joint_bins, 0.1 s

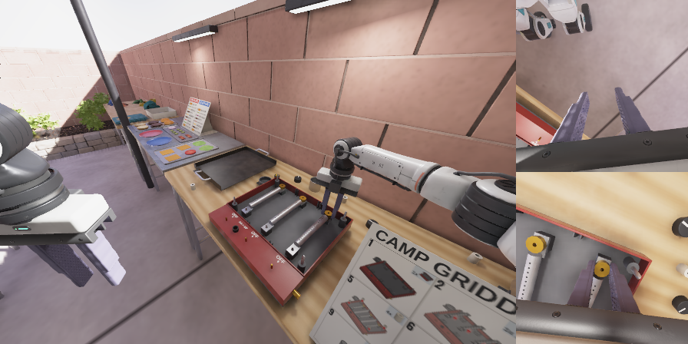R joints 87 28 -91 49 -91 86 58, 618 -281 914, 0 0 -100, -60 -80 0, 25. L joints 115 68 -93 128 -71 99 -118, 330 270 1065, 0 0 -100, 0 100 0, 47. Torso joints 387. Base. Camera 160 -3 1379, 85 -3 -52, -3 -100 0

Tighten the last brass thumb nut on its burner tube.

128 128 128 128 128 128 128 74 128 128 128 128 128 128 128 93 128 128 128 128
